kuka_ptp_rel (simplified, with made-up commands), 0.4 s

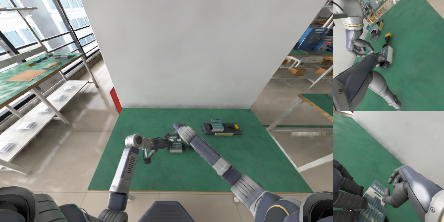R joints 32 31 -73 84 5 -55 39, 552 -57 57, 13 6 -99, 98 17 14, 7, tips 17 29 106, 19 59 107, 6 43 73, -10 40 65, -21 39 59. L joints -32 8 26 90 31 -76 -61, 431 43 29, 3 -5 -100, -42 90 -5, 96, tips 14 28 116, 18 -121 112, 3 -129 114, -14 -112 115, -28 -104 103. Torso joints 630. Base. Camera 113 2 714, 71 1 -71, 1 -100 0

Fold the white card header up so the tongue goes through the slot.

R: PTP_REL {A1 -3.95, A2 5.69, A3 1.18, A4 -6.01, A5 8.55, A6 -0.30, A7 -4.97}
R: GRIP(3.7)
R: SET_thumb({thumb_x 0.0, thumb_y 1.3, thumb_z -0.4})
R: SET_index({index_x 0.2, index_y -1.1, index_z -0.1})
R: SET_middle({middle_x -1.0, middle_y -0.1, middle_z 0.4})
R: SET_ring({ring_x 0.0, ring_y -1.0, ring_z 0.6})
R: SET_little({little_x -0.2, little_y -1.1, little_z -0.2})
L: SET_index({index_x -1.0, index_y -0.3, index_z -1.3})
L: SET_middle({middle_x 0.1, middle_y 0.0, middle_z -1.0})
L: SET_ring({ring_x 0.1, ring_y 0.1, ring_z -2.1})
